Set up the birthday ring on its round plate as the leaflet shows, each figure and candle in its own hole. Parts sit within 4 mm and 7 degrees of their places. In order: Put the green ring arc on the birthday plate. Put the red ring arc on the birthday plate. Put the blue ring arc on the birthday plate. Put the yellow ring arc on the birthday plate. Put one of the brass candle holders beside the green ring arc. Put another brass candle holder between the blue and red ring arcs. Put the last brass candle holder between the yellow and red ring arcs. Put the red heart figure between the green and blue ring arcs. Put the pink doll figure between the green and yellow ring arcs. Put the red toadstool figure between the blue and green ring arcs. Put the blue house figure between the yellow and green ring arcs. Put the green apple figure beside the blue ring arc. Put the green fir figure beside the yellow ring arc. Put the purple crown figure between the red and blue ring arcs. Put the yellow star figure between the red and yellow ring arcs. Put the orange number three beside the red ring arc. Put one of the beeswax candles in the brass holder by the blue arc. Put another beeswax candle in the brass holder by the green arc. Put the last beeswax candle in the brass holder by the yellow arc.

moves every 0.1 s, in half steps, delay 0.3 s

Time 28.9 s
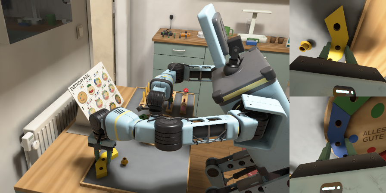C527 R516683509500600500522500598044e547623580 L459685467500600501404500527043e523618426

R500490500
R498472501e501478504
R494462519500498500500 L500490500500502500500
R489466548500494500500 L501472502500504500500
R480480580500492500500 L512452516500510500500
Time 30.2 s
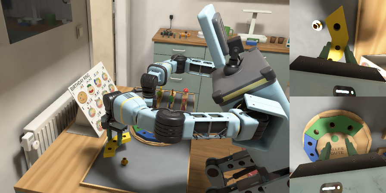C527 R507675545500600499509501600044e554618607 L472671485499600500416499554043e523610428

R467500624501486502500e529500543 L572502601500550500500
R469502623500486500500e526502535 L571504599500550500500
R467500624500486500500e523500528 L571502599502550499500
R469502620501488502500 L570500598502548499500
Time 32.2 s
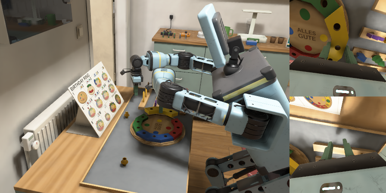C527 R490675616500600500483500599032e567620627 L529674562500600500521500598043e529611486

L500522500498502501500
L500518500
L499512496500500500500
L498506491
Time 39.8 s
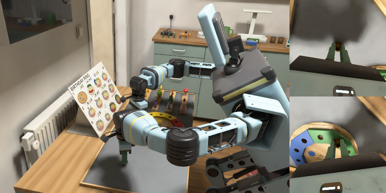C527 R495679541500600501446499584016e550621595 L483683465500600500483500599016e532616406

hold
R500506500501500502511
hold
R500504500500500500500
hold
R500490500 L502490503
R500470500 L510470510
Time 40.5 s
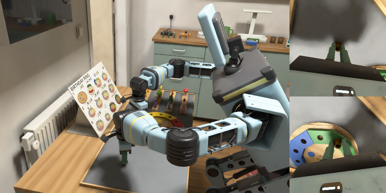C527 R495680541500600501446499584027e550621595 L483683465500600500483500599016e532616406

R505448514500498500500 L533460531500502500500
R516432538500494500500e514458539 L564464560500504500500
R530438570500492500500 L589474583500506500500
R543464598500490500500 L599476593500508500500e483476535
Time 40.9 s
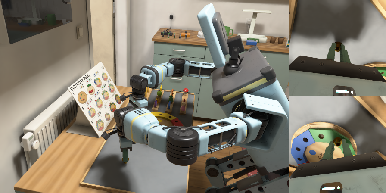C527 R495677541500600501446499584027e550620596 L484680466500600500483500599016e532615406

R548492611499490498503 L601478597499508498500
R550504617499488498500 L603478595499508498500
R550510617499486498504e567506594 L602478594502508499500
R550512615500488500500e576502588 L599478591502508499500
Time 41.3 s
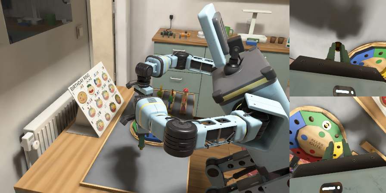C527 R503665558499600501440499580027e556614610 L504673484499600500488500599016e530610410

R550510615500488500500e580504580 L582490576502506499500
R550510617500488500500e585508574 L555510551
R549518613502488499500e585512564 L529518526
R546526605502490499500e582516554
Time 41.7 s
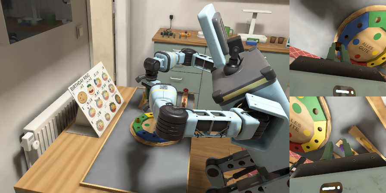C527 R514667583499600500433499574031e571615631 L526668503500600500494500600016e525606425

R535536581500492497500e562516536 L501502502
R519540546e533514518
R506534518500498500500
R501516504
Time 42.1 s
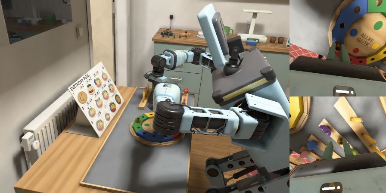C527 R524672607500600500427500568031e589618645 L531671508500600500494500600016e523606433

hold
hold
R500500500
R500502500 L500502500
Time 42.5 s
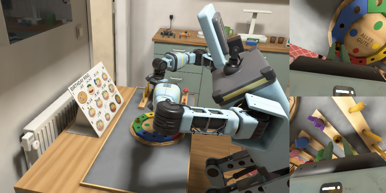C527 R526677611500600500426500567031e594620648 L531671508500600500494500600016e523606433

R502510499 L501508502
R500518497502502499500 L502516503501502502500
R499524498 L501520502
R500524500 L500518500
R500518500 L500518500
R500514500500500500469 L500520500e499504498
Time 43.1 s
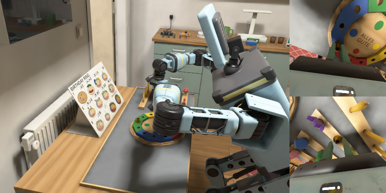C527 R526679611500600500426500567031e593621648 L531673509500600500495500600016e522607433

L500518500
L500512500
L500508500
hold
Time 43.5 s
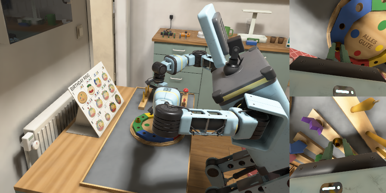C527 R526683611500600501426500568031e593622647 L532676509499600501495499600016e522609433

hold
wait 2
L500502500500500500511
hold
hold
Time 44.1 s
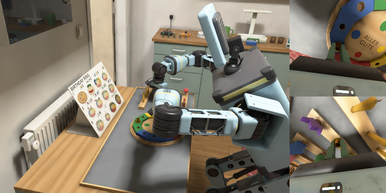C527 R526684611501600501426500568016e593622647 L532679509500600501495499600016e522610433

hold
R500492500 L500488500
R500480500 L500468497
R502462499 L499450481
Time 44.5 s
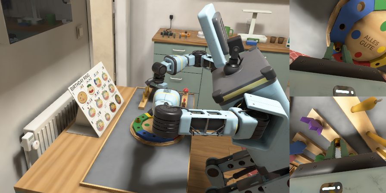C527 R526684611501600501426500568016e593622647 L531679509500600501495499600027e522610434

R502444496500498500500 L496438451
R508438474500494500500 L491442417500500500515
R518452437500490500500e484476492 L488460390e545486387
R525474407500488500500 L489476374499500498530e561494375
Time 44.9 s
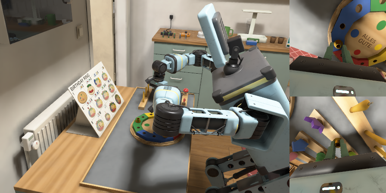C527 R526681611501600501426500568016e593621647 L532674508499600501495499600027e523607431

R531494387499484498500 L489480371
R533506381499482498500e450496470 L488480372497500500524
R535508379500480500500 L488478372
R535508382500482500500 L489480374
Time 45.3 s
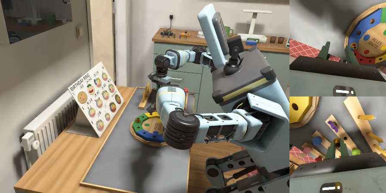C527 R529669599500600501422499563016e590617646 L529663485499600501495499600056e533604408

R533510386499484498500 L491482377
R527508403499488498500 L490484396497498500500
R519504431497492500500 L492490426
R511502462e478494474 L495494456
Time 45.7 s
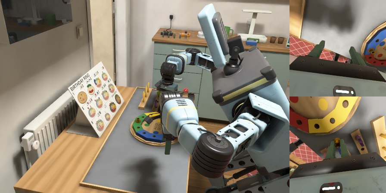C527 R536671576500600501415499553016e578617637 L527659462499600501495499600080e551608385

R504502485 L498496484499500498500
R500500497500500500500
L500500500
hold
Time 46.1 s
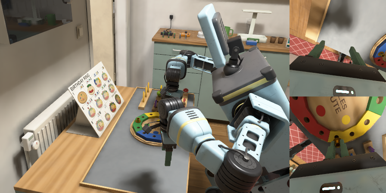C527 R541672557500600500411500546016e568617629 L525656441499600501495499600080e565613376

R500504500
R499512498
R498518497
R499518498
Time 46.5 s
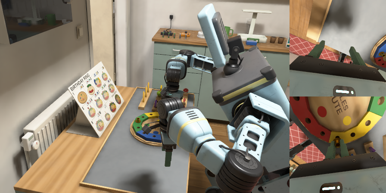C527 R541672556500600500411500546016e568617628 L525656441500600500495500600080e565613376

R500520500
R500520500
R500518500
R500516500
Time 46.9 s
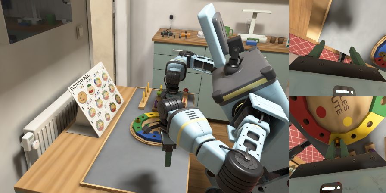C527 R541675556500600500411500546016e568618628 L525656441500600500495500600080e565613376

R500512500
hold
hold
R500504500500500500511
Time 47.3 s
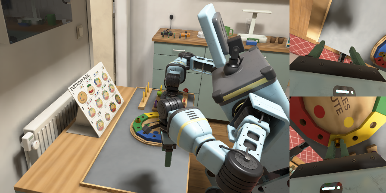C527 R541679556500600500411500546016e568621628 L525656441500600500495500600080e565613376

hold
hold
hold
R500488500500498500500
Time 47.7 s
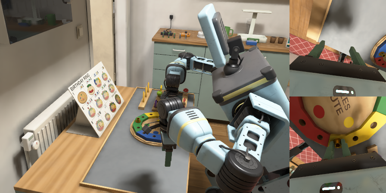C527 R541680556500600500411500546027e568621628 L525656441500600500495500600080e565613376

R501468502
R510446517500494500500
R524428542500490500500
R541434572500488500497e564464557
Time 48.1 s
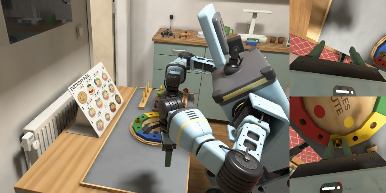C527 R541678556500600500411500545027e568621628 L525656441500600500495500600080e565613376

R556462596500484500497e594482577
R563492608500482500500e615504581
R565512614502482499500e632514577
R563518612502484499500
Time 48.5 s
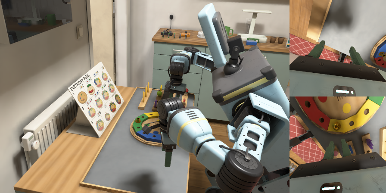C527 R547665567500600500408500538024e576614636 L525656441500600500495500600080e565612376

R563522608500486500500
R550528585500488500500 L500502500
R531532552502492499500
R513526525502496499500
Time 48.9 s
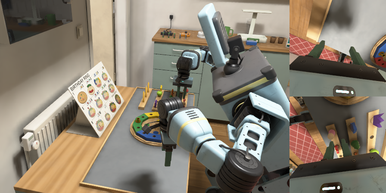C527 R561667591500600500403500526024e603616652 L525656441500600500495500600080e565612376

R504512509
hold
hold
hold
